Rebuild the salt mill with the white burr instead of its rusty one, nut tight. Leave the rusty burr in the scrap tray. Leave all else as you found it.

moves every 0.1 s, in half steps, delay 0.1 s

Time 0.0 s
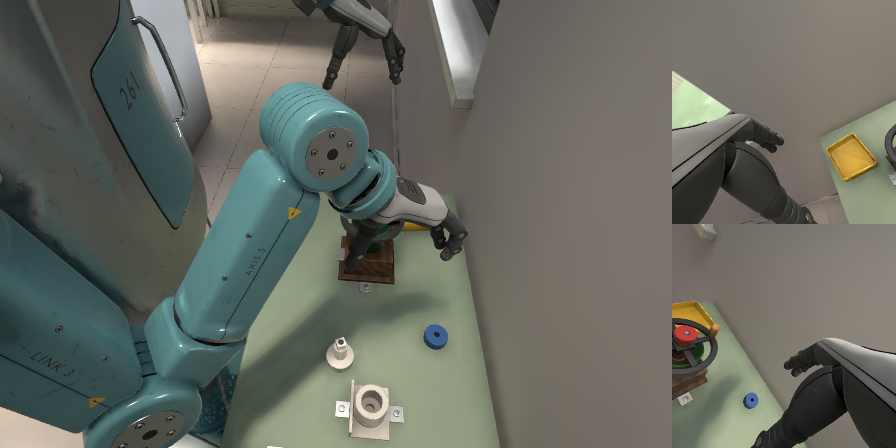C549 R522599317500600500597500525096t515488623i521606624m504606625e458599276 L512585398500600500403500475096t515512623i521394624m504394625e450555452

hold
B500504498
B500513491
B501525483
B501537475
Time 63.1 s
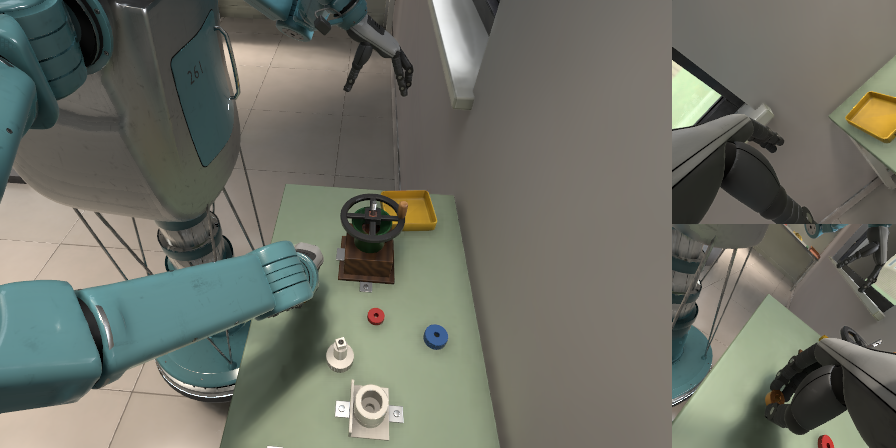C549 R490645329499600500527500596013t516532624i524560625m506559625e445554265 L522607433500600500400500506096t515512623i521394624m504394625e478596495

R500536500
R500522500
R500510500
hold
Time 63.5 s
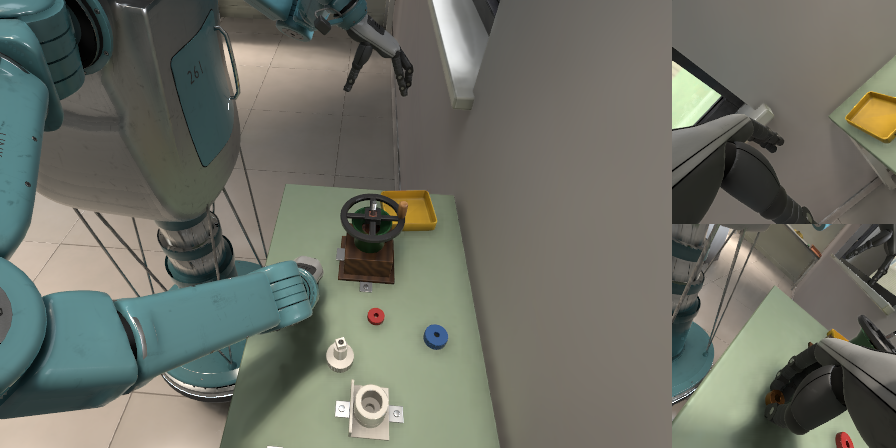C549 R490650329500600500528500596013t516532624i524560625m506559625e448556266 L522607433500600500400500506096t515512623i521394624m504394625e478596495

hold
Rt501512496i498494498m500495498
Rt500504499i499498499m500498499
Rt500499500i500501500m500501500
Rt500499500i500501500m500501500
Rt500498500i500502500m500502500
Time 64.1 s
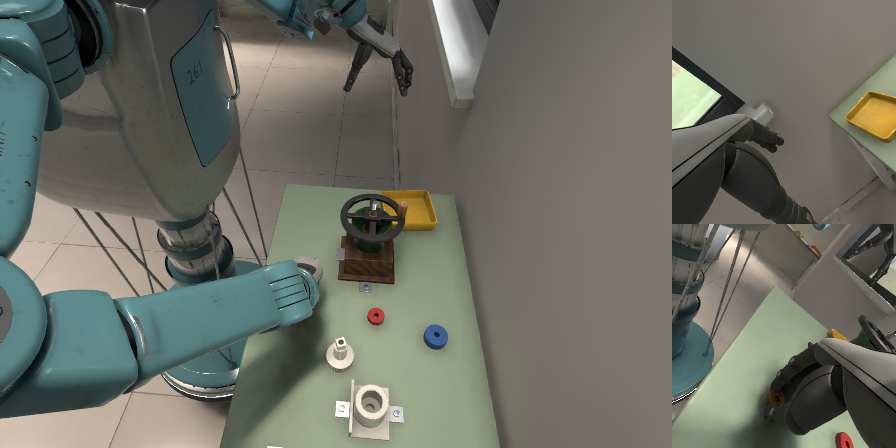C549 R490650329500600500528500596015t516531624i524561625m506561625e448556266 L522607433500600500400500506096t515512623i521394624m504394625e478596495

Rt500497500i500503500m500502500
Rt500494500i500506500m500507500
Rt499493500i500507500m500508500
Rt499492501i500507500m500508500
Rt499493501i500506500m501506500
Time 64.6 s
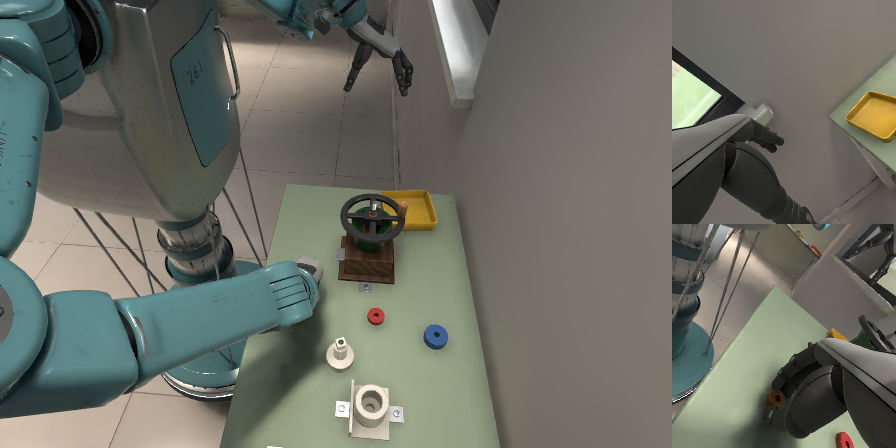C549 R490650329500600500528500596024t516527623i524566625m506567625e448557266 L522607433500600500400500506096t515512623i521394624m504394625e478596495

R499502498t499491501i500507500m501507500
R499492498t499491501i500504501m501503501
R499478498t499491501i500500501m500500501
R500450500t500499500m500497500
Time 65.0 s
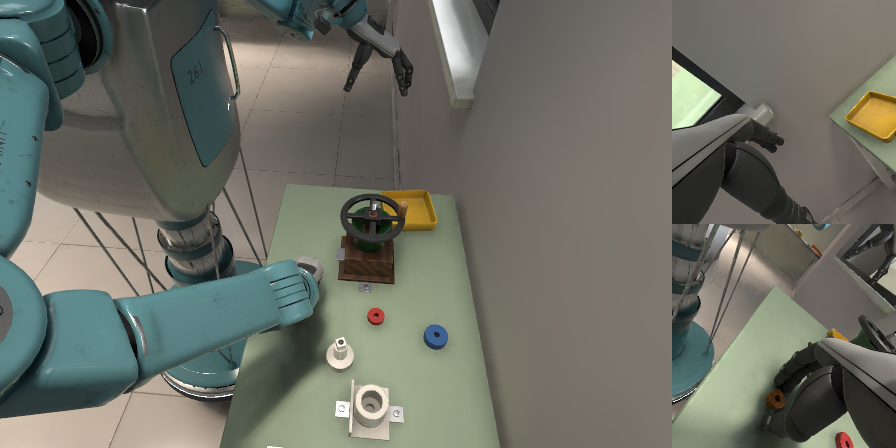C549 R490649329500600500528500596039t515519624i524573625m507573625e447556265 L522607433500600500400500506096t515512623i521394624m504394625e478596495

R501428502t501504500i500497500
R504418503t501505500
R506414506500502500500t501504500
R509414509500504500500t500502500
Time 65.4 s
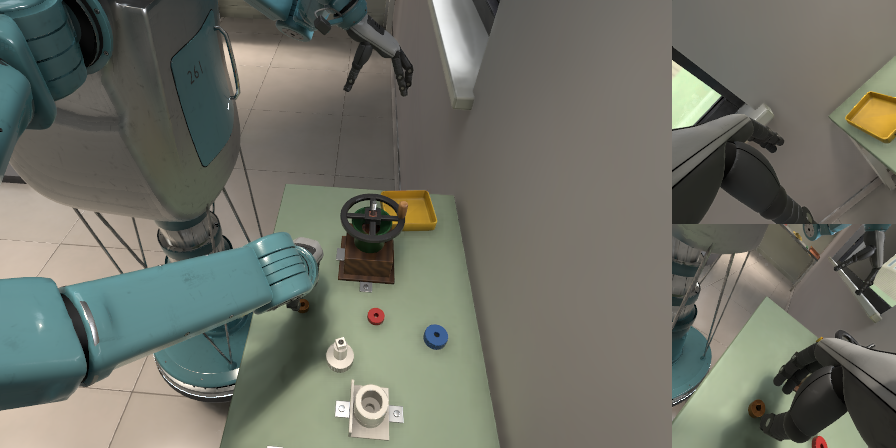C549 R490634329500600500528500596034t515522624i524571626m507570625e439551263 L522607433500600500400500506096t515512623i521394624m504394625e478596495

R513414511500504500500
R520416519500506500500
R529418527501508502500t500498500i500503500m500503500
R544428542501512502500t500492500i500509500m500509500
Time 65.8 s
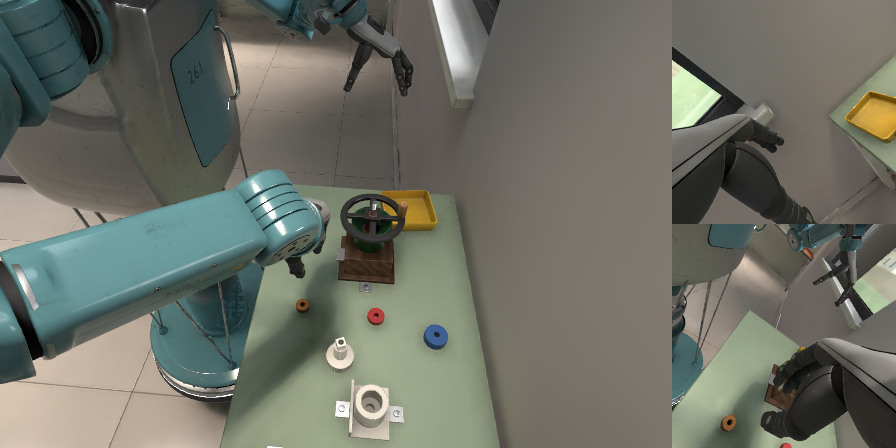C549 R493616333500600500532500595033t515523624i524570626m507570625e438548263 L522607433500600500400500506096t515512623i521394624m504394625e478596495

R560442554500516500500t500486500i500514500m500514500
R571466566500520500500t500483500i500517500m500517500e594470528
R576488570500522500500t500481500i500518500m500518500e598476537
R572502567500520500500t500481500i500518500m500518500e591484541
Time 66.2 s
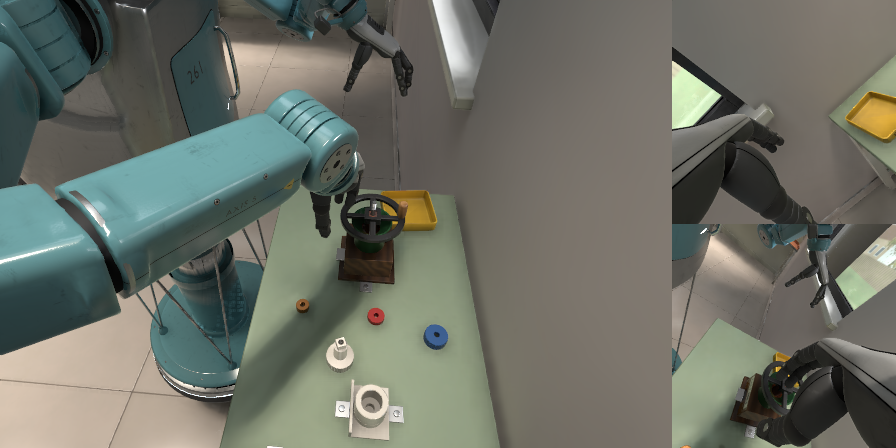C549 R506605345499600500543500590063t515508625i524586626m507586625e457543269 L522607433500600500400500506096t515512623i521394624m504394625e478595495

R561510560502518499500t500484499i499511500m500515500e579492543
R540516539501512497500i500508499 Le503498501
R521518521501508497500
R507512508i500503499
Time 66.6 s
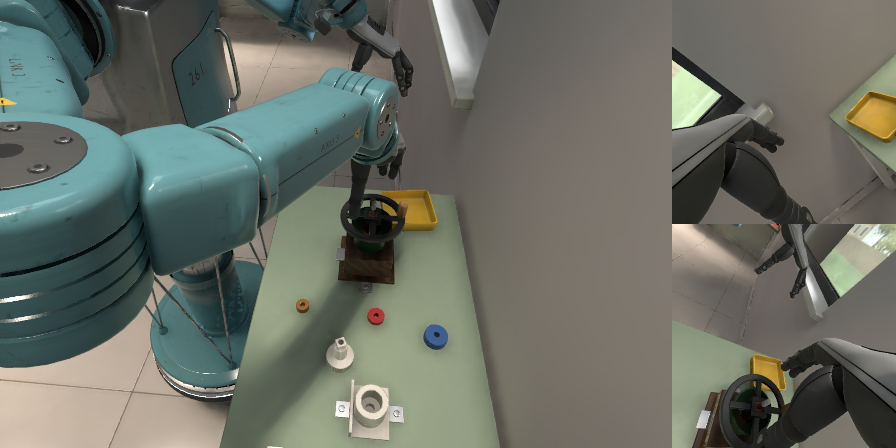C549 R518607355500600500553500585096t515490624i524602625m507603625e469542275 L523607433500600500400500506096t515512623i521394624m504394625e478595495

hold
R502502499
hold
hold
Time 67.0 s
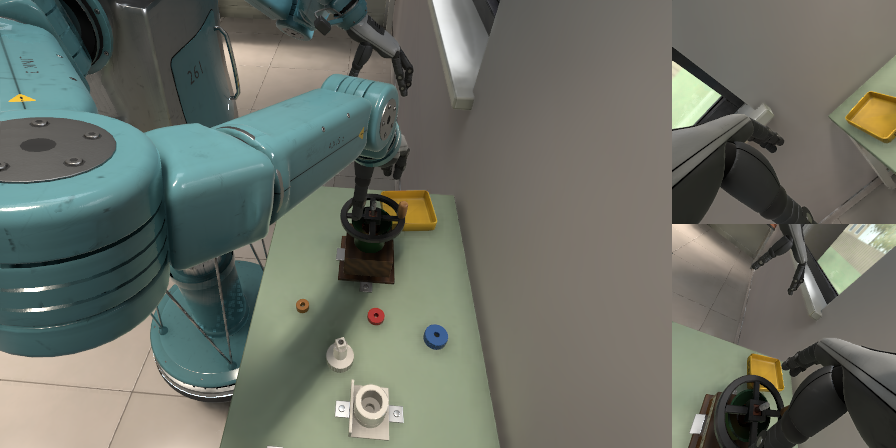C549 R518609356500600500554500584096t515490624i524602626m507604625e469542276 L522607433500600500400500506096t515512623i521394624m504394625e478595495

hold
Rm499499500
Ri497503499m498485499
Rt500499500i494503499m498460487
Rt500498499i493503498m499446464
Ri494502499m501456453
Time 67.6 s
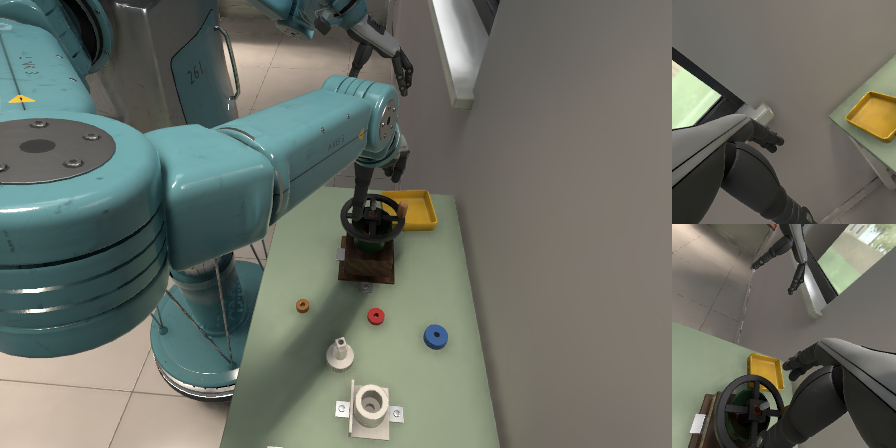C549 R518609356500600500554500584086t515489623i520604625m505576619e469542276 L522607433500600500400500506096t515512623i521394624m504394625e478595495

Rm501479463
hold
Rm501499494
hold
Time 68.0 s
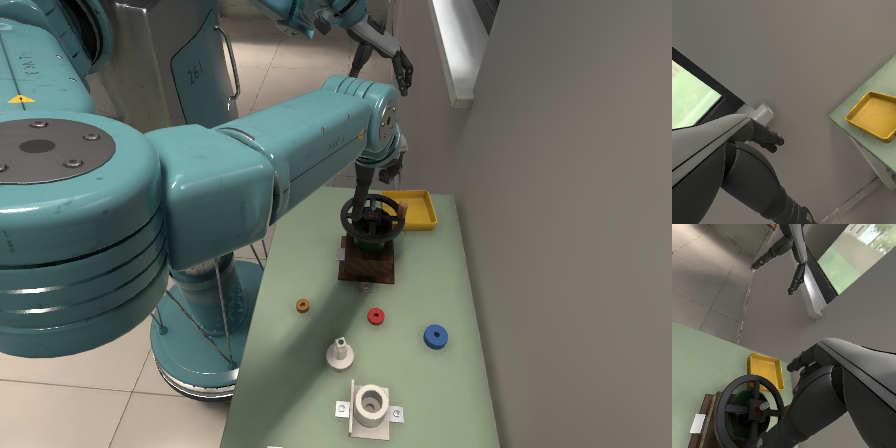C549 R518609356500600500554499584072t515488623i515606624m506544576e469542276 L522607433500600500400500506096t515512623i521394624m504394625e478595495

R500504500t500510502i500495502
R499508498t500516502i500489502m500500499
R499514498501498502500t500517501
R499518498t500512500i500488500
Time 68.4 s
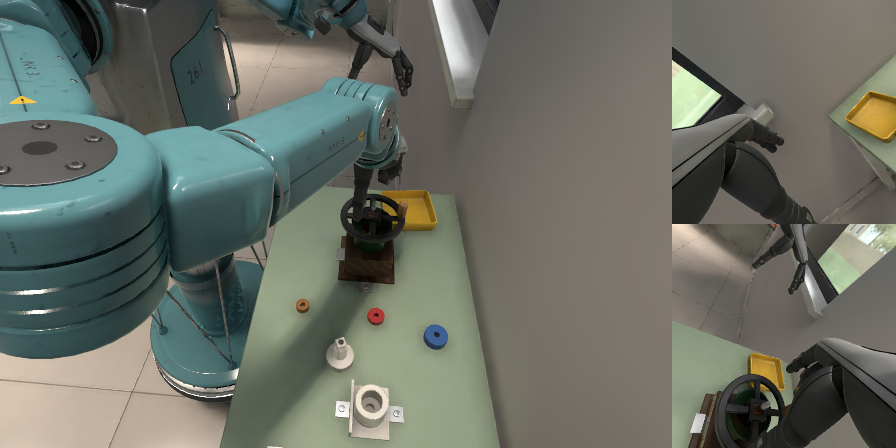C549 R518610356500600500554500584057t515499625i515598626m507544574e469543276 L522607433500600500400500506096t515512623i521394624m504394625e478595495

R500518500t500510500i500489500
R500518500t500508500i500489500
R500518500t500508500i500488500
R500518500i500495500
